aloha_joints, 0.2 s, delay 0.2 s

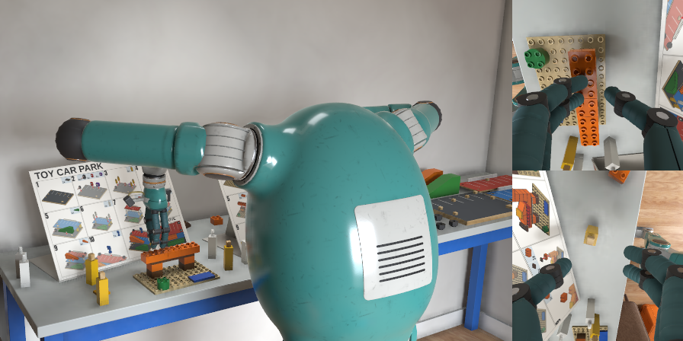R joints 72 78 -58 124 87 -86 -123, 394 -259 156, 0 0 -100, -100 -9 0, 57, tips 0 -38 146, 12 37 147, -12 37 146. L joints 87 67 -82 110 -95 74 61, 449 217 101, 0 0 -100, 100 -3 0, 20, tips 0 16 146, 12 -19 149, -12 -23 150. Torso joints 454. Base. Camera -1074 863 714, 82 -51 -25, -53 -85 3
[1.521, 1.172, -1.429, 1.917, -1.657, 1.286, 1.065, 0.16, 0.000, 0.016, 0.146, 0.012, -0.019, 0.149, -0.012, -0.023, 0.150, 1.260, 1.365, -1.011, 2.158, 1.516, -1.499, -2.149, 0.46, 0.000, -0.038, 0.146, 0.012, 0.037, 0.147, -0.012, 0.037, 0.146, 0.454, 0.000, 0.000, 0.000]

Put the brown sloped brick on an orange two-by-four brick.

[1.522, 1.172, -1.428, 1.918, -1.655, 1.289, 1.066, 0.15, 0.000, 0.020, 0.146, 0.012, -0.019, 0.147, -0.012, -0.018, 0.147, 1.258, 1.363, -1.012, 2.157, 1.514, -1.498, -2.149, 0.45, 0.000, -0.038, 0.146, 0.012, 0.036, 0.147, -0.012, 0.037, 0.146, 0.455, 0.000, 0.000, 0.000]
